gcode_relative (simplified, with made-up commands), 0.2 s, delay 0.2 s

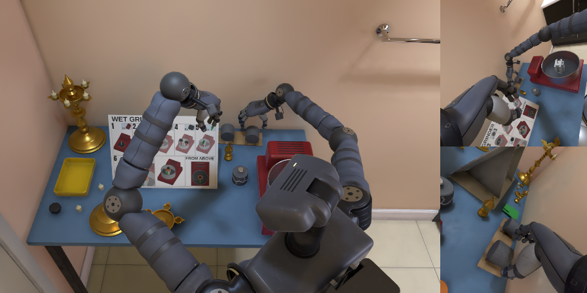R 667 -410 92, 7 -6 -100, 66 75 0, 73, tips 15 3 124, 21 91 125, 4 91 125, -13 91 121, -28 93 108. L 480 -41 461, 0 0 -100, -24 97 0, 20, tips 15 -30 124, 24 -65 125, 6 -65 125, -10 -41 66, -22 -39 59. Base. Camera -167 419 1254, 52 -41 -75, -59 -81 3

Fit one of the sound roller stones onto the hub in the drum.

T1 G91 G1 X-0.1 Y-0.3 Z-19.5 A0.2 B-0.4 C-0.5 S73.1
T2 G91 G1 X0.0 Y0.0 Z0.0 A0.0 B0.0 C0.0 S20.4
